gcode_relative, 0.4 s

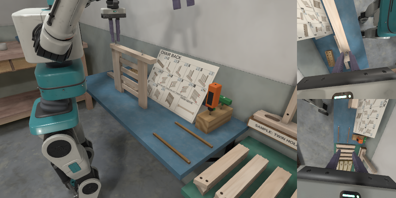R 447 -350 540, 17 -14 -98, 96 23 14, 48. L 352 207 332, 0 1 -100, -100 -9 0, 20. Base. Camera 97 -910 563, 34 81 -49, 92 -38 1

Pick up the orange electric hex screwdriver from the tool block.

T1 G91 G1 X15.0 Y0.5 Z-17.1 A-0.7 B-0.3 C0.0 S65.7
T2 G91 G1 X-0.2 Y0.0 Z11.6
